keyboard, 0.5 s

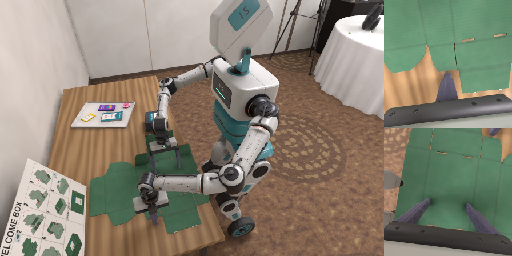R -134 936 775, 6 98 -20, -95 0 -31, 115. L -163 940 486, 0 100 -4, 95 1 31, 0. Base. Camera 953, 0 65 76, 100 0 0

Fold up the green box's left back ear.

R> d1 f1 s4 L> a7 w21
